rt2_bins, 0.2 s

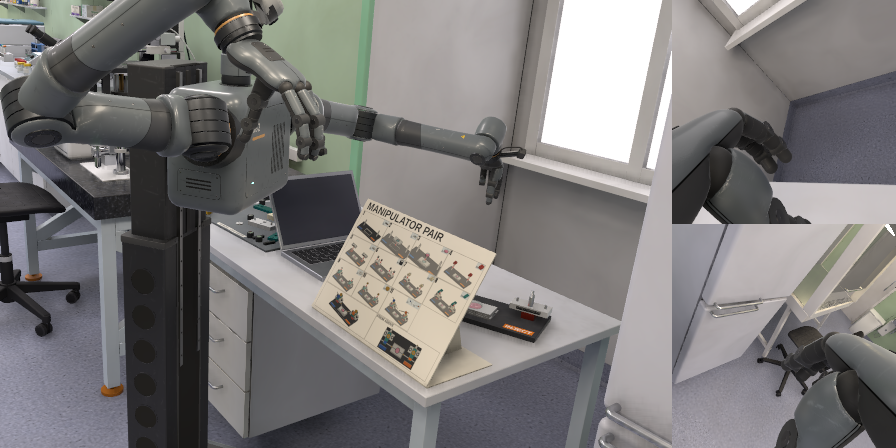R 339 -445 532, 0 1 -100, 98 -19 0, 96, tips 17 -13 122, 29 106 123, 6 107 125, -18 107 121. L 556 612 227, -1 0 -100, -2 -100 0, 56, tips 17 -11 124, 27 -83 125, 6 -84 125, -13 -40 66. Base. Camera 692 -1297 715, -28 91 -31, 95 32 7

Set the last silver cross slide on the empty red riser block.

0 128 128 128 128 128 128 0 128 128 128 128 128 128 128 128 128 128 128 128 127 128 129 128 128 128 104 128 128 128 128 128 128 128 128 128 128 128 128 128 128 153
